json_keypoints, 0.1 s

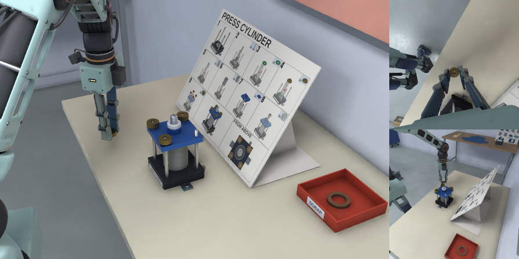R 256 427 865, 0 0 -100, 50 87 0, 26. Base. Camera 256 -566 1474, 17 83 -54, 98 -21 -1
{"arm": {"points": [255.7, 426.3, 985.4, 244.2, 406.8, 865.3, 267.5, 447.0, 865.5]}, "base": [0.0, 0.0, 0.000]}

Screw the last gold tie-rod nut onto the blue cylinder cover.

{"arm": {"points": [268.9, 415.6, 1032.9, 264.5, 406.7, 912.9, 272.5, 425.0, 912.9]}, "base": [-0.1, 0.2, 0.000]}
